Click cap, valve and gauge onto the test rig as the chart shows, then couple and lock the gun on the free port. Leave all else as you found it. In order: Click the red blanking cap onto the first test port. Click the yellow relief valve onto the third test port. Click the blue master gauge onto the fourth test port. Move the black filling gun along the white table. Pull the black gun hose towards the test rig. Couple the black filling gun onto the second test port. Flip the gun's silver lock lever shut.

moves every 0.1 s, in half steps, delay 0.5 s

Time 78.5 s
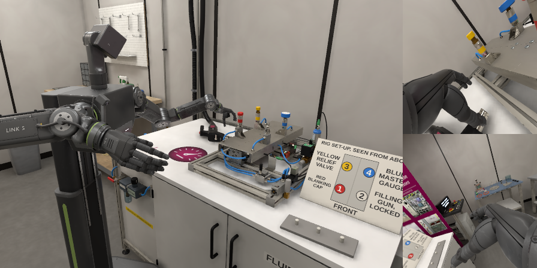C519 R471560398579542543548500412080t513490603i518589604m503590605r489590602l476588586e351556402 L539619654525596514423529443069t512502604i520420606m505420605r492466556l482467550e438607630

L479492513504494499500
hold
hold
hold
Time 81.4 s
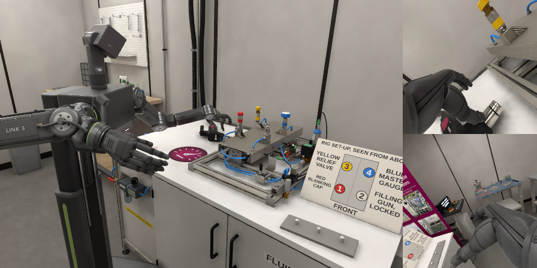C519 R471561398579542543548500412080t513490603i518589604m503590605r489590602l476588586e351556402 L538633665528591529437541434058t513496605i519426606m505426605r492466555l482467550e437612627

L511546514t500497500i500501500m500502500
L508536511t500502500m500499500
L503522508
L501510504
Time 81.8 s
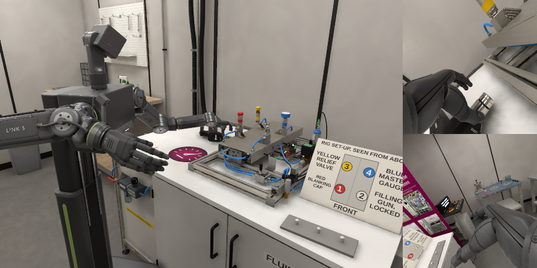C519 R471560398579542543548500412080t513490603i518589604m503590605r489590602l476588586e351556402 L540645667528591529437541434057t513496605i519426606m505426605r492466555l482467550e440615623

hold
Lt500498500i500501500m500503500
Lt500496500i500503500m500505500
Lm500505500
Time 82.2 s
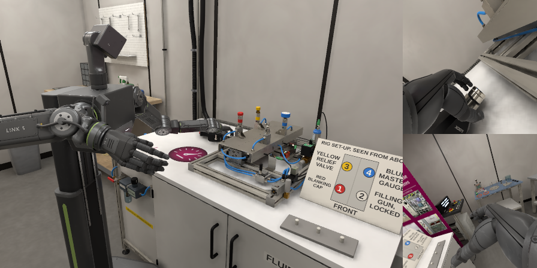C519 R471561398579542543548500412080t513490603i518589604m503590605r489590602l476588586e351556402 L543653670528591529437541434054t513494605i520427606m505427605r492466555l482467550e443615621

Lt500496500i500503500m500505500
Lt500496500i500504500m500505500
Lt500496500m500505500
Lt500496500i500504500m500505500
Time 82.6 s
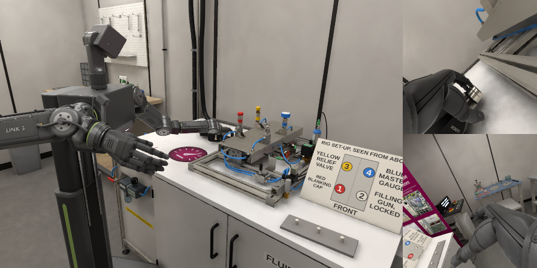C519 R471560398579542543548500412080t513490603i518589604m503590605r489590602l476588586e351556402 L543654670528591529437541434054t513494605i520427606m505428605r492466555l482467550e444615621

Lt500496500i500505500m500505500
Lt500496500i500505500m500505500
Lt500496500i500506500m500505500
Lt500495500i500500499m500500499
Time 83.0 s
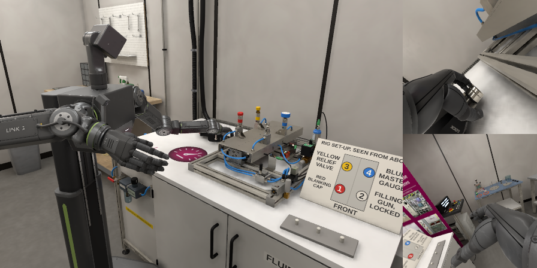C519 R471560398579542543548500412080t513490603i518589604m503590605r489590602l476588586e351556402 L543654670528591529437541434044t513489605i519431606m505434605r492466555l482467550e444615621

Lt500495500m500499500
Lt500493499i500506499m500504499
Lt501479493i499515497m500512496r500500498l500500498
Lt503470489i498520496m499517494l501500498
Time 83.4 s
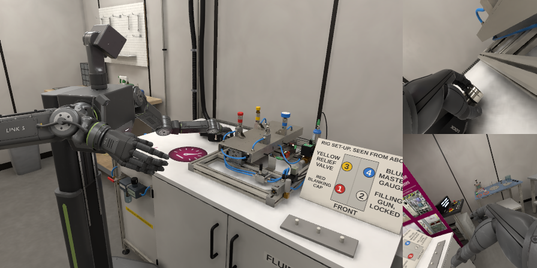C519 R471560398579542543548500412080t513490603i518589604m503590605r489590602l476588586e351556402 L543653670528591529437541434035t513485605i520436606m505439606r492466555l482467550e444615621

Lt503469488i498519495m499516494r500500497
Lt503466485i498520494m499517493l501499498
Lt503467486i499519495m500515494r500500498
Lt502471489i499516496m501513495r500500498l500500498
Lr500500498l500500498
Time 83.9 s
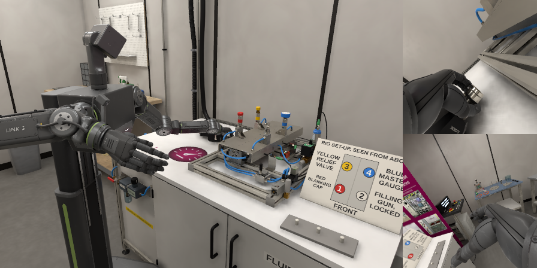C519 R471560398579542543548500412080t513490603i518589604m503590605r489590602l476588586e351556402 L543654670528591529437541434028t513481604i520438605m505442605r492466555l482467549e444615620

Lt502470488i499518495m500514494r500500498
Lt502466485i499520494m499516493r500500498l500500498
Lt503462482i498522493m499518492r500500498
L497496497t503461480m499519491r500499498l500499498
hold
Li498523492
hold
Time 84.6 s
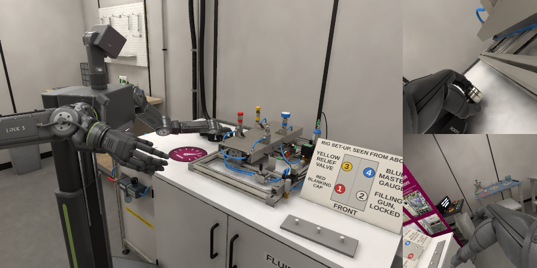C519 R471560398579542543548500412080t513490603i518589604m503590605r489590602l476588586e351556402 L543654670528591530438541433027t514480604i520439605m505443605r492466549l482466544e444615620

Lr500499499
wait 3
L480490486499502501500
L458486472500506500500
L432482455500510500500
L415484443500512500500e394512527
L408486436499512501500i497521493r499499500
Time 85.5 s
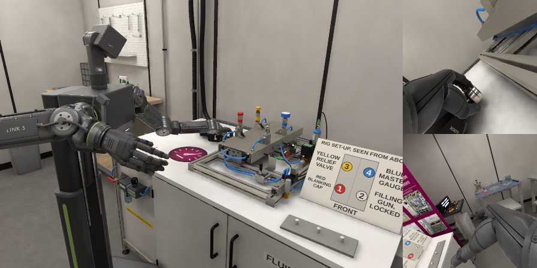C519 R471560398579542543548500412080t513490603i518589604m503590605r489590602l476588586e351556402 L543654670528591530438541433027t514480604i520439605m505443604r492465547l482465543e443616620

L404488435499512501500
L404490435499512501500
L401494435499512501500
L401496435500512503500
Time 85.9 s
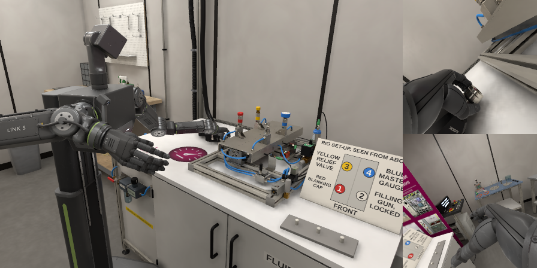C519 R471560398579543543548500412080t513490603i518589604m503590605r489590602l476588586e351556402 L534652664530591529435542436026t512481604i520440605m506443605r492465547l482465543e431618623

L401498435499512501500t507468483i498520493m498523489
L402498436499512501500e397494485
L402496436499512501500e397488482
L404498435499512501500e398484477
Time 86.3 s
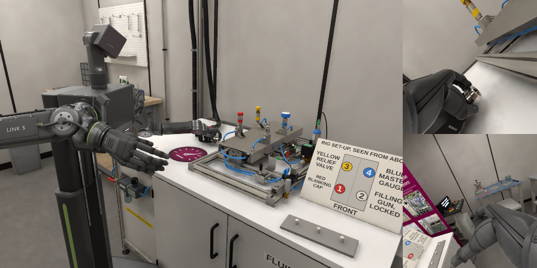C519 R471560398579543543548500412080t513490603i518589604m503590605r489590602l476588586e351556402 L519651654532591527431542441015t511472602i519445604m506444604r491464547l482465543e413620624

L404498435499512501500e400480470
L405500436499512499500e401476466
L408504439497512500500e405474462
L419508445497512500500e417476462
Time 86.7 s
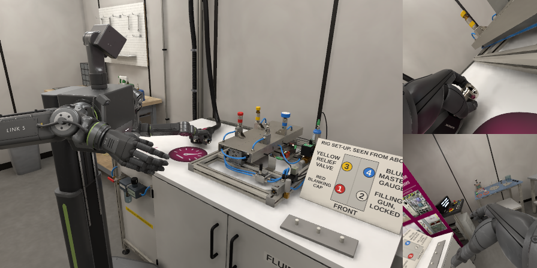C519 R471560398579542543548500412080t513490603i518589604m503590605r489590602l476588586e351556402 L503651643534591525427542447014t512473602i518446604m508446604r491464547l482465543e395620621

L431510453499510501500e431478462
L446510463e446480469
L458510472497506500500e460484475
L473508482t506466482i500517494e475488486
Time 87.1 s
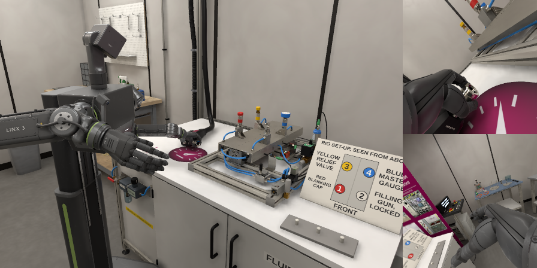C519 R471560398579542543548500412080t513490603i518589604m503590605r489590602l476588586e351556402 L488651633536590523424543452014t513473602i518446604m508447604r491464547l482465543e379617615

Le487492493
hold
hold
Lt506466482m496521488
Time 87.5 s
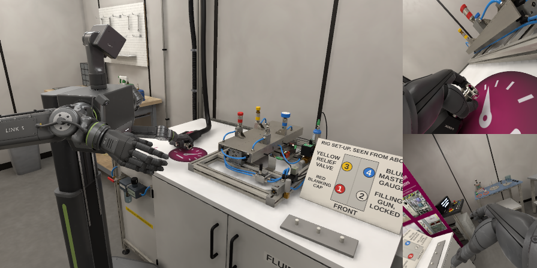C519 R471560398580542543548500412080t513490603i518589604m503590605r489590602l476588586e351556402 L478652626537590523421543456014t512473602i518447604m508447604r491464547l482465543e369614609

hold
hold
L500500500
L500504500t503481493i498509497m499511495
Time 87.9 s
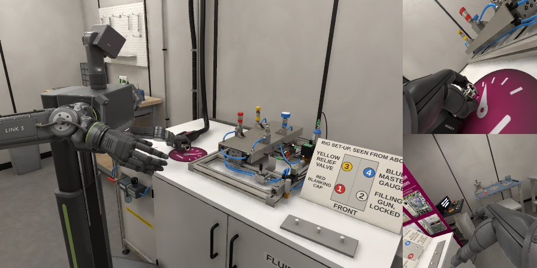C519 R471560398580542543548500412080t513490603i518589604m503590605r489590602l476588586e351556402 L476653625537590523421543457014t513474603i521447604m508447604r491464547l482465543e367613608

Lt499500500i500501500m500501500
Lt500501500i500499500m500499500
Lt500501500i501499500m500499500
Lt501501499i500499499m500499499
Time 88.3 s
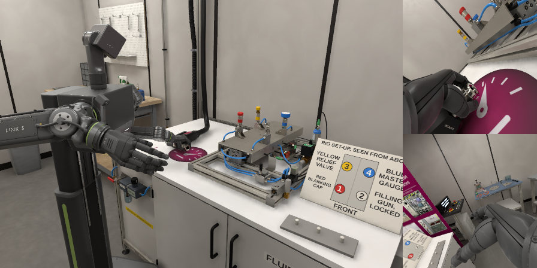C519 R471560398580542543548500412080t513490603i518589604m503590605r489590602l476588586e351556402 L476653625537590522421543457014t514474603i521447604m506447604r491464547l482465543e367613608

Li500499499m500498499
Lt500508501i500492500m500491500r500500501l500500502
Lt500515501i499485500m499484499r501503503l500501503
Lt499517502i499480500m499479499r500501503l501502505
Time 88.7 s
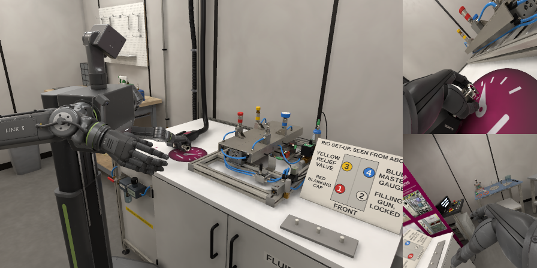C519 R471560398579542543548500412080t513490603i518589604m503590605r489590602l476588586e351556402 L476653625537591521421542456020t513477603i521443605m506444605r491464547l482465543e367613608

Li498484499m499485499r500501505
Li499490499m500496501r500500504l500500503
Li499500500m500503501r500501504l500500501
L503488503i501505501l500500501
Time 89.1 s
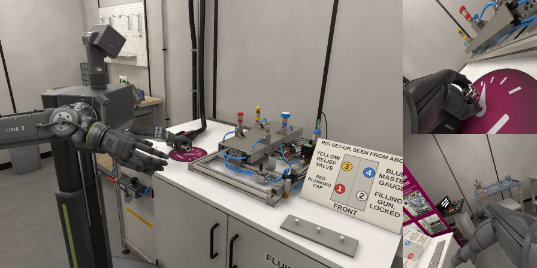C519 R471560398580542543548500412080t513490603i518589604m503590605r489590602l476588586e351556402 L476653625537591521421542456037t513484604i521434605m506435605r491465549l481466544e367613608

L506468506i501507501m500506500l500500501
L510442513i501506501m500506500r500500501
L514420523m500502500e511472545
L523408540l501500501e518480541
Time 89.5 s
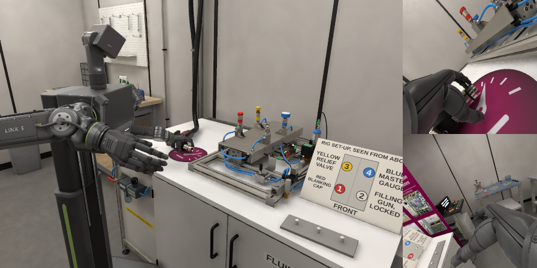C519 R471560398580542543548500412080t513490603i518589604m503590605r489590602l476588586e351556402 L476653625537591521421543456064t512496605i519418604m505420605r492466554l482467549e367613608

L530408561m500499500e528492537
L537412579e540504531
L540418590m500499500e550514530
L540422593e552508535
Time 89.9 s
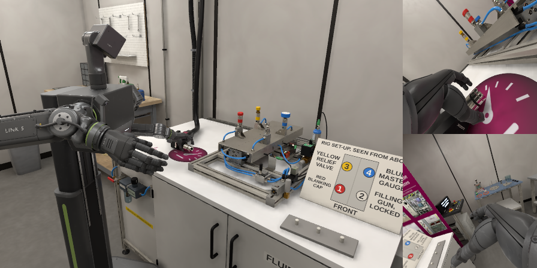C519 R471560397580542543548500412080t513490603i518589604m503590605r489590602l476588586e351556402 L478645627537591521421542456057t512496605i520425606m505427605r491466555l482467549e368610613

L537428590e551490545
L533438578e544482544
L524452558e537494528
L516468538e528506511
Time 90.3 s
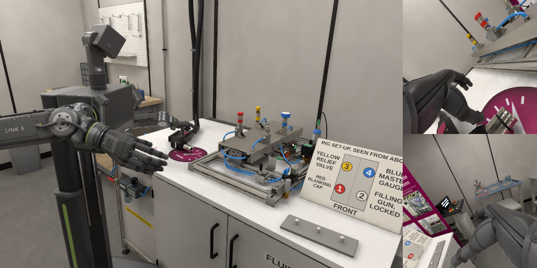C519 R471560398580542543548500412080t513490603i518589604m503590605r489590602l476588586e351556402 L483631638537591520421542456057t512496605i520425606m505426605r492466556l482467550e373609619

Le517510500
hold
hold
hold
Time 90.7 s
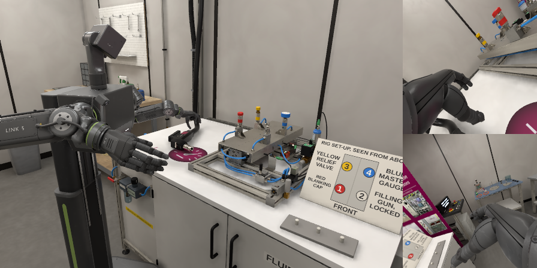C519 R471560398580542543548500412080t513490603i518589604m503590605r489590602l476588586e351556402 L489620651537591520420542456058t512496605i520425606m505426605r492466556l482467550e381607626

hold
hold
L501502501
hold
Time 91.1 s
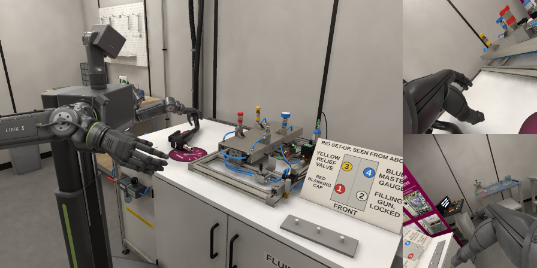C519 R471560398580542543548500412080t513490603i518589604m503590605r489590602l476588586e351556402 L490618654537591520421542456058t512496605i520425606m505426605r492466556l482467550e383609626

hold
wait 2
Lt500502500i500498500m500499500r500500501
Lt500506500i499493500m499495500r500503509l500501503
Lt500511499i498489499m499490500r499490533l500500521
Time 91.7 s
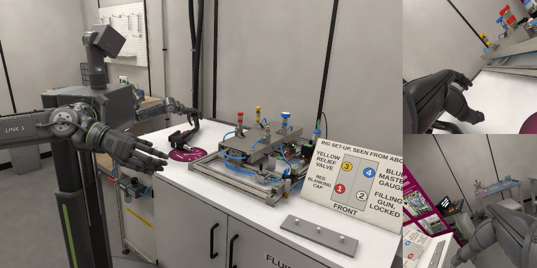C519 R471560398580542543548500412080t513490603i518589604m503590605r489590602l476588586e351556402 L490618654537591520421542456058t512496605i520425606m505426605r492466556l482467550e383609626

Lt500512499i498490499m498487500r497467545l497481538
Lt501509499i498492499m499490500r498445534l493452534
Li499496499r499458515l494447514
Lr500473500l496465497
Lt500501500r500489498l501488495
L499502501l500494497
L500504508500500503500
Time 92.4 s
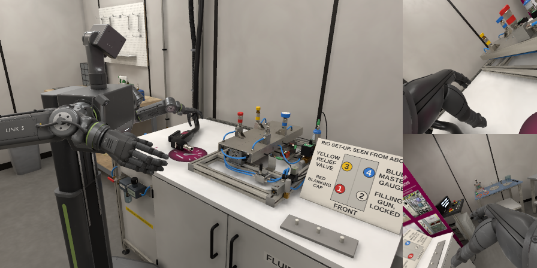C519 R471560398580542543548500412080t513490603i518589604m503590605r489590602l476588586e351556402 L490618654537591520421542456080t512508604i518413605m504414606r490449597l482460582e383609626

L501512527504502510500e511500508
L504522552507502518500e525500514
L504534581510506530500e541498521
L502540606513510538500e554494528
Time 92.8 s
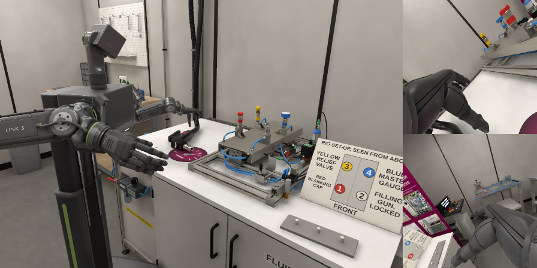C519 R471560398580542543548500412080t513490603i518589604m503590605r489590602l476588586e351556402 L490618654537591520421542456080t513511603i517412605m504411605r489411602l477416588e383609626

L497544624514516545500e565488534
L493542634511520548500e574484537
L490534634509528548500e582476540
L486524627504534544500e586470538
